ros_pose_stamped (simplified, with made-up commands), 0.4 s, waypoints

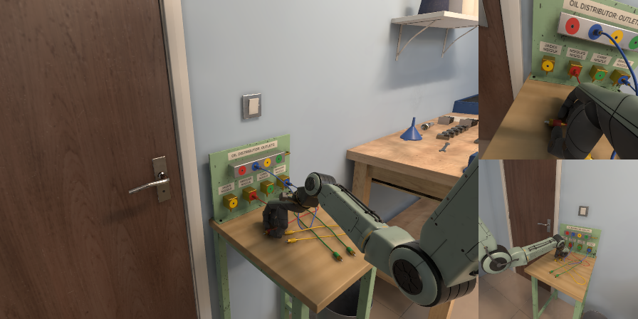R 550 375 -1, -19 32 -93, 87 50 -1, 10, tips 22 36 129, 23 77 131, 8 53 89, -13 48 80. Base. Camera -248 296 546, 92 20 -33, 20 -98 -4
pose: {position: {x: 0.5499, y: 0.3745, z: -0.0006}, orientation: {x: -0.492, y: -0.849, z: -0.092, w: 0.167}}
gripper: {position: 0.0101}
thumb: {thumb_x: 0.0219, thumb_y: 0.0357, thumb_z: 0.1290}
index: {index_x: 0.0234, index_y: 0.0769, index_z: 0.1306}
middle: {middle_x: 0.0083, middle_y: 0.0528, middle_z: 0.0890}
ring: {ring_x: -0.0134, ring_y: 0.0481, ring_z: 0.0798}
base: {forward: 0.0000, left: 0.0000, turn_left: 0.000}

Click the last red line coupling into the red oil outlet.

pose: {position: {x: 0.5495, y: 0.3747, z: -0.0027}, orientation: {x: -0.492, y: -0.849, z: -0.093, w: 0.167}}
gripper: {position: 0.0100}
thumb: {thumb_x: 0.0220, thumb_y: 0.0357, thumb_z: 0.1291}
index: {index_x: 0.0232, index_y: 0.0764, index_z: 0.1302}
middle: {middle_x: 0.0083, middle_y: 0.0529, middle_z: 0.0892}
ring: {ring_x: -0.0134, ring_y: 0.0481, ring_z: 0.0799}
base: {forward: 0.0003, left: 0.0000, turn_left: 0.001}
